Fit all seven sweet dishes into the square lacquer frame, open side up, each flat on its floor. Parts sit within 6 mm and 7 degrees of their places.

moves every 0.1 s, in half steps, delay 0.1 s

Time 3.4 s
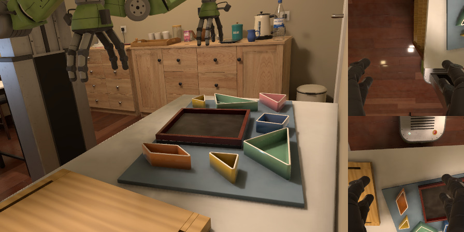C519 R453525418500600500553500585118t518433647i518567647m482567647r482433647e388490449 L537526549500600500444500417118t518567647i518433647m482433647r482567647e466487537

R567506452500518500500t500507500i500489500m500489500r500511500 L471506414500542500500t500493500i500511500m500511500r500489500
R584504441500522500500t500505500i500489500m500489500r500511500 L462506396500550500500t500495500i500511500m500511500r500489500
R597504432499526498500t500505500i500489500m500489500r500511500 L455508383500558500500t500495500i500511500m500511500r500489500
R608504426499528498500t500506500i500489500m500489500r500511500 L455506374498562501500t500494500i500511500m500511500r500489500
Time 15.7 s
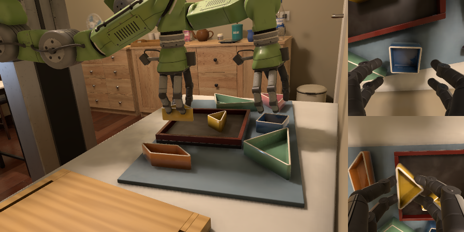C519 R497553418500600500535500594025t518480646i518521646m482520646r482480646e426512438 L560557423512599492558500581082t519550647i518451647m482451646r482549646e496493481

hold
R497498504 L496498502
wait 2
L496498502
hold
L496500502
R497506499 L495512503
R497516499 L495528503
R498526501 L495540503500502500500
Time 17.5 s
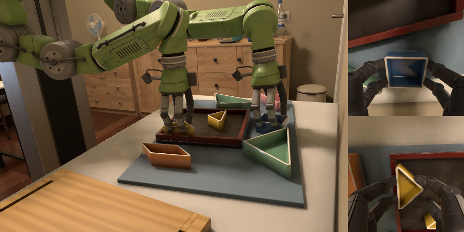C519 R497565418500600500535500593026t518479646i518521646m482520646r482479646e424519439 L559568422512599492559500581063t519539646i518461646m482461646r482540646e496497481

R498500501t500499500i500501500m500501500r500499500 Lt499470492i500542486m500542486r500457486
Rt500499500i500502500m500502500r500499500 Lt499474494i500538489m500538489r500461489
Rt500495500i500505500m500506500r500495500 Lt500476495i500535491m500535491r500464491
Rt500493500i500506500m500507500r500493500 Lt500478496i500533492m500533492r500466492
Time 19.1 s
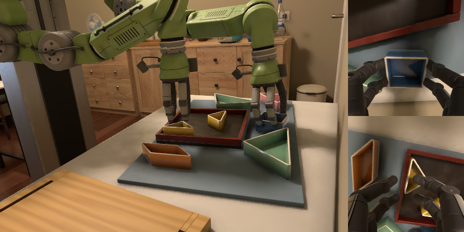C519 R498556412500600500509499600020t518480645i518517645m482517645r482483645e426512436 L559566423512599492559500581063t519539646i518460646m482461646r482539646e495497481

R501498428497410499500t500517492i500476488m500476488r500524488 L476434501499486498500
R501498423499402498500t500499501i500500501m500500501r500500501 L454446502500472500500
R501498423500396500500t500493504i500513505m500511505r500489505 L423464499501454502500
R502498420500394500500 L400478498501438502500
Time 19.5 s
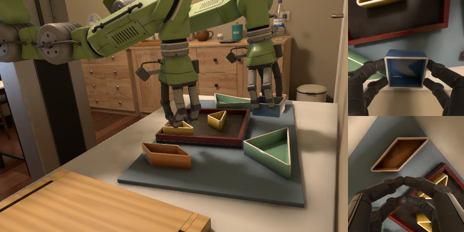C519 R498556398500600500449500586000t518491642i518503641m482506642r482494642e429507430 L555554423513599492551500586063t519539646i518460646m482461646r482539646e491498482

R502498420499394498500t500496502 L379492497501424502500
R502498420499396498500 L370498497500418500500
R503496427497404499500e522480459 L373502498501420502500
R502498434497412499500e520490460 L385502499501426502500
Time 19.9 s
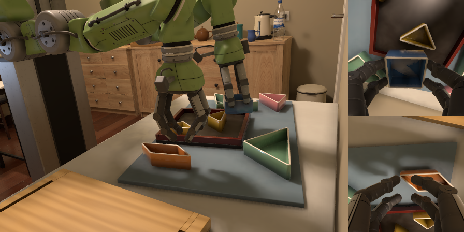C519 R499556381499600501404499529017t518483646i518516646m482517646r482484646e434500421 L532551422516599499504501600063t519539646i518461646m482461646r482539646e477506483

R502498443499422498500e517496464 L411502499501442502500
R502498452499434498500e515496468 L436502499501458502500
R500498466499452498500 L465500502501478502500
R500498478497468499500
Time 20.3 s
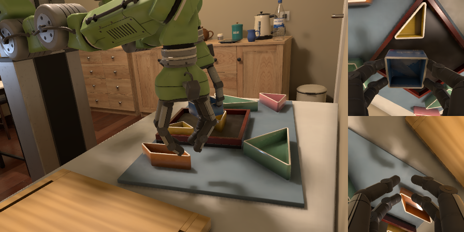C519 R500556369499600501402500478018t518483646i518517646m482517646r482484646e437498413 L515551422515599505465501594063t519539646i518461646m482461646r482539646e468511483

R500498491497482499500 L497498504e499456503
R499498498
Le499458503
Le499458503
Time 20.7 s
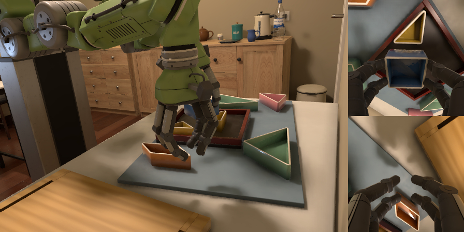C519 R500556365500600500409500459018t518483646i518517646m482517646r482484646e438497412 L512552422514599506459500591063t519539646i518460646m482461646r482539646e468511483

Le499458503
hold
R500496504 Le500458504
L501498502
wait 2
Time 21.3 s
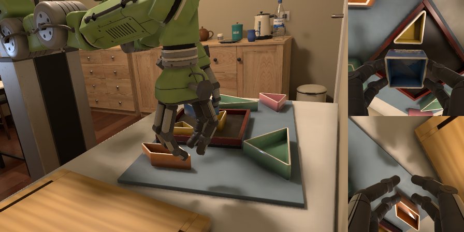C519 R500556365500600500409500459018t518483646i518517646m482517646r482484646e438497412 L512552422514599506459500591063t519539646i518460646m482461646r482539646e468511483

hold
L497508504
L495518503500498500500
L495528503
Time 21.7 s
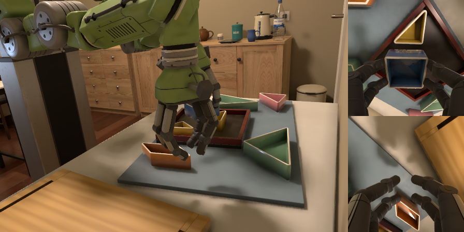C519 R500556365500600500409500459018t518483646i518517646m482517646r482484646e438497412 L512553422514599506459500591063t519539646i518460646m482461646r482539646e468511483

L498532501
L499536503
L499536503
L497530504
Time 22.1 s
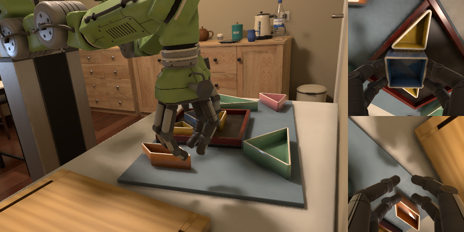C519 R500556365500600500409500459018t518483646i518517646m482517646r482484646e438497412 L512560421513599506459500591063t519539646i518460646m482461646r482539646e467515484

L499520503t500483497i500525495m500525495r500474495
L500512504t500494499i500509499m500509499r500491499
L499506503t500501500i500499500m500499500r500501500
L499502503t500501500i500499500m500499500r500501500
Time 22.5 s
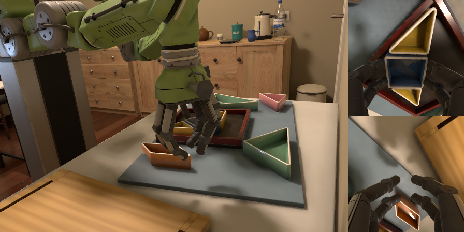C519 R500556365500600500409500459018t518483646i518517646m482517646r482484646e438497412 L512565422513599506459500591064t519540646i518460646m482460646r482540646e467518484

L499500503t500502500i500499500m500499500r500501500
Lt500502500i500498500m500498500r500502500
Lt500505500i500495500m500495500r500505500
Li500495500m500495500r500505500
hold
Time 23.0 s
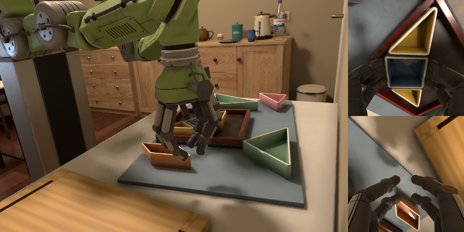C519 R500556365500600500409500459018t518483646i518517646m482517646r482484646e438497412 L512565422514599506459500591069t519543646i518457646m482458646r482543646e467518484

L499498503
L499490503
L499478503
L499466503
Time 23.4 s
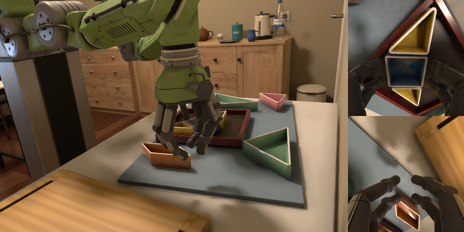C519 R500556365500600500409500459018t518483646i518517646m482517646r482484646e438497412 L512564422513599506459500591077t519546646i518453646m482453646r482547646e467518484

L499460503500502500500t500496500i500503500m500503500r500497500
L504464507501508502500t500491500i500509500m500509500r500491500
L510472511501518502500t500487500i500513500m500513500r500487500
L518482518504532503500t500488500i500512500m500512500r500488500
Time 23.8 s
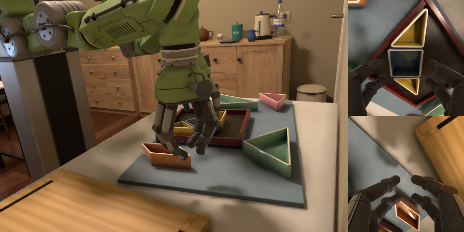C519 R500556365500600500409500459018t518483646i518517646m482517646r482484646e438497412 L512557422513599506462499593067t519541646i518458646m482458646r482542646e467514484

R503498505 L525492523505544504500t500489500i500512500m500512500r500488500
R523498513495500498500e513510504 L534498530505556506500t500489500i500512500m500512500r500488500
R549500524488500495500e523518515 L539498536506568508500t500489500i500512500m500511500r500488500
R583500538482500491500e540516524 L546498541508578507500t500489500i500512500m500511500r500488500
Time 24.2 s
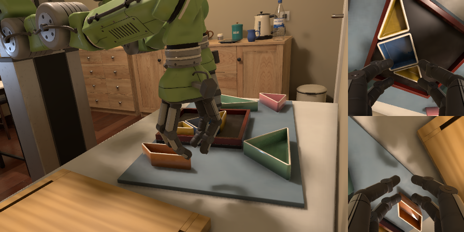C519 R503556366501600497409500459018t518483646i518517646m482517646r482484646e439498412 L518556427512599505496496600038t519526646i518472646m482473646r482528646e470513486

R608498548478500489500e552504531 L549498542508586507500t500498499i500504499m500504499r500496499
R621500555476500488500e562496538 L553500547508594507500t500486495i500521493m500521493r500480493
R618500554474500489500e563490539 L557496549506600508500t500497500i500503500m500503500r500497500
R597500544478500489500 L558498551506602508500t500499502i500501502m500501502r500499502
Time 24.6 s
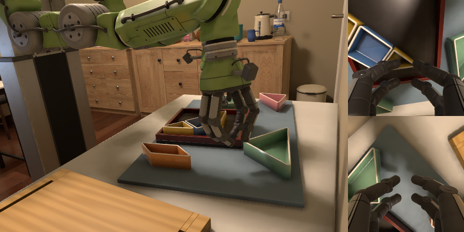C519 R525556375507598482409499459018t518483646i518517646m482517646r482483646e449499418 L528555435509600504555492583011t519514644i518487644m482487643r482513643e474509491

R570498531484500490500 L558498551505606506500t500499501i500504500m500504500r500496500
R536498517e519496510 L558498551505608506500t500484492i500525488m500524488r500476488e532468519
Re509498504 L557498549505608506500t500501501i500498501m500498501r500502501e521478510
R498498501499500498500 L557496549503604505500t500506503m500491504
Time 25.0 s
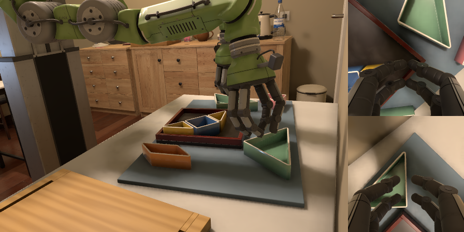C519 R538556380511596473409500459018t518483646i518517646m482517646r482483646e458497423 L541555446505600502597494522000t519508643i518497642m482494642r482506642e480505495

L557498549503602505500
L555498546502598504500
L550500544502592504500
L545498540500584504500e533486512
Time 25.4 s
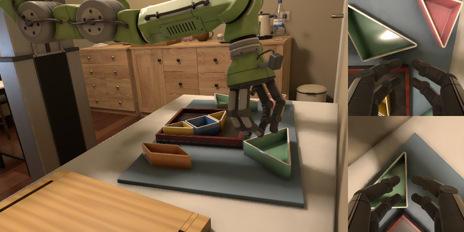C519 R538556380512596473409500459018t518483646i518517646m482517646r482483646e457497424 L553556455502600501588498453015t519516647i518485647m482484647r482516647e487500499

L541496535499576503500e531490509
L534498530499566503500
L529496526500554500500
L519498519500538500500
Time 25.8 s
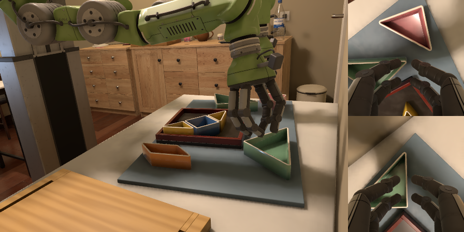C519 R538556380512596473409500459018t518483646i518517646m482517646r482483646e457498424 L560555461500600500558500418016t519516647i518484647m482484647r482516647e494497501

L511496512500526500500
L504498507500514500500
hold
hold
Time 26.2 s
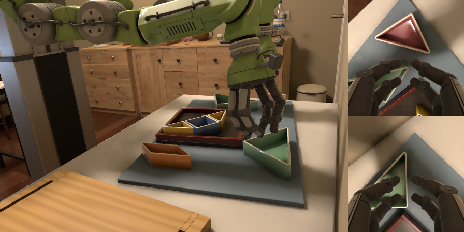C519 R538556380512596473409500459018t518483646i518517646m482517646r482483646e457498424 L564555464500600500539500408016t519516647i518484647m482484647r482516647e496494502

hold
hold
hold
R496498500 L496498500
R495498498
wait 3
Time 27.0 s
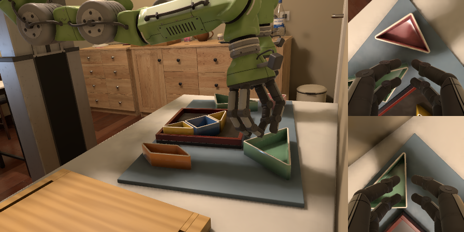C519 R538556380512596473409500459018t518483646i518517646m482517646r482483646e457498423 L564555464500600500539500408016t519516647i518484647m482484647r482516647e496495502

R496516502
R497534504t500503500i500498500m500498500r500502500
R497546504t500505500i500496500m500496500r500505500
R498546501m500496500
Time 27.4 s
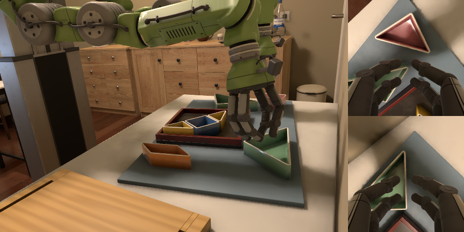C519 R538560380512596473409500459017t518484647i518517646m482517646r482484646e457499423 L564555464500600500539500408016t519516647i518484647m482484647r482516647e496495502

R496538502t500505500i500496500m500496500r500505500e504504498 Le505514497
R496524502t500505500i500496500m500495500r500505500
R496510502t500505500i500496500r500505500
R497504499t500505500i500496500m500495500r500505500
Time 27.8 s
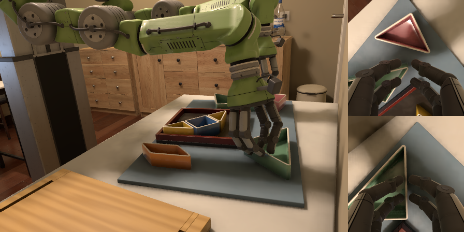C519 R538568380512596473409500459006t518490647i518512646m482512646r482489647e458501423 L564556464500600500539500408016t519516647i518484647m482484647r482516647e496497502

Rt500499500i500496500m500495500r500505500
Rt500506497i500492496m500491496r500509496
Rt500519489i500474485m500473484r500527484
R496502502t500531480i500460470m500460469r500541468
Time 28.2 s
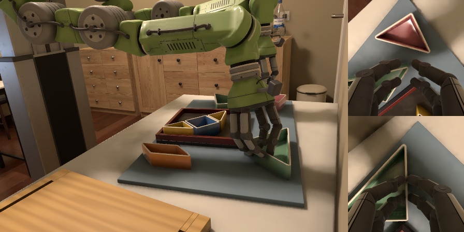C519 R538568380512596473409500459001t518492647i518509646m482509647r482493647e458501423 L563555464500600500539500408016t519516647i518484647m482484647r482516647e496497502

Rt500533476i500457465m500457464r500544462
Rt500532477i500458466r500543463
R496496500t500531478 L498498501500498500500
R496484500r500542464 L501498502500488500500
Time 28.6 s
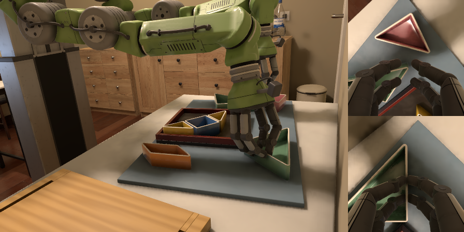C519 R538569380512596473409500459000t518495645i518508645m482507645r482494645e458501423 L564555464500600500539500408016t519516647i518484647m482484647r482516647e496497502

R497466499 L505500506500476500500
R498444501 L510500511500458500500
R497428504 L515500515499440498500
R494428510500508500500 L519500519499424498500
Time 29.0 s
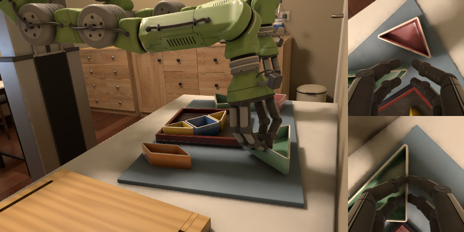C519 R538563380512596473409500459000t518495645i518508645m482507645r482494645e457499424 L565556465499600500554500416016t519516647i518484647m482484647r482516647e497497502

R492440515500518500500 L523500522500412500500
R488460524502532499500 L527500522500402500500
R485476532502544499500 L527504522500396500500
R480490544500556500500 L528502524500394500500
